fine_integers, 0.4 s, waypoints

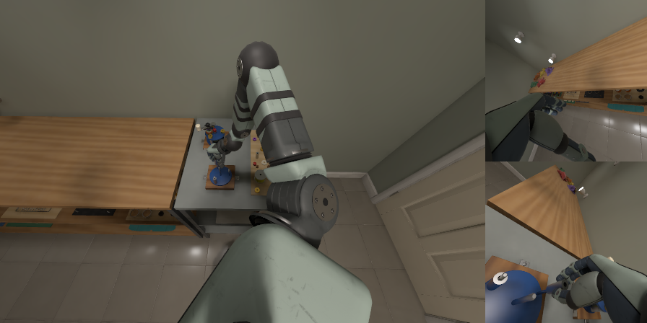R 461 -347 105, 2 -1 -100, 100 9 2, 9, tips 13 27 105, 20 49 106, 5 47 106, -8 35 50. L 511 277 422, 0 0 -100, -100 0 0, 81, tips 13 10 103, 18 -89 104, 3 -89 105, -11 -90 102. Base. Head -54 55. Camera 96 -58 734, 33 -46 -82, -81 -59 0
46148,-34652,10518,21058,23007,187,868,1294,2691,10454,2006,4906,10559,529,4732,10595,-819,3453,5041,51086,27732,42214,22204,-22208,-18,8060,1261,1029,10332,1774,-8899,10427,337,-8948,10526,-1055,-9014,10208,0,0,0,-9446,9614

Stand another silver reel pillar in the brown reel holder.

46109,-34762,6697,21063,23007,185,0,1286,3321,10280,1901,4601,10483,521,4462,10475,-818,3461,5042,51095,27709,42214,22206,-22210,-30,8060,1261,1029,10332,1774,-8899,10427,337,-8948,10526,-1055,-9014,10208,-5,1,0,-9441,9613
